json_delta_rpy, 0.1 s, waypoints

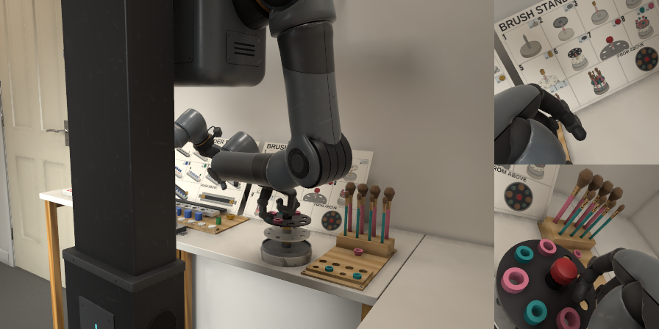R 358 -20 922, 3 -2 -100, 76 -65 3, 17, tips 17 23 107, 26 69 109, 6 44 67, -13 42 59. L 417 209 975, 0 -26 -97, -99 -10 2, 20, tips 17 -21 123, 26 -71 124, 6 -44 75, -13 -40 67. Base. Camera -528 -605 1250, 77 61 -17, 62 -78 1

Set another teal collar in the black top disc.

{"right": {"position": {"x": 0.5, "y": -8.3, "z": 8.6}, "rotation": {"roll": -0.3, "pitch": -0.4, "yaw": 0.1}, "thumb": {"thumb_x": 1.0, "thumb_y": 1.6, "thumb_z": 0.0}, "index": {"index_x": -0.2, "index_y": -0.1, "index_z": -0.9}, "middle": {"middle_x": 0.0, "middle_y": 0.1, "middle_z": 5.1}, "ring": {"ring_x": -0.1, "ring_y": -0.7, "ring_z": 4.1}}, "left": {"position": {"x": 0.1, "y": 0.0, "z": 0.1}, "rotation": {"roll": 0.1, "pitch": -0.6, "yaw": 0.0}, "grip": 0.20, "thumb": {"thumb_x": -0.1, "thumb_y": 0.8, "thumb_z": -0.2}, "index": {"index_x": -0.2, "index_y": 0.5, "index_z": -0.2}, "middle": {"middle_x": 0.0, "middle_y": 0.0, "middle_z": -0.8}, "ring": {"ring_x": 0.0, "ring_y": 0.0, "ring_z": 0.1}}}
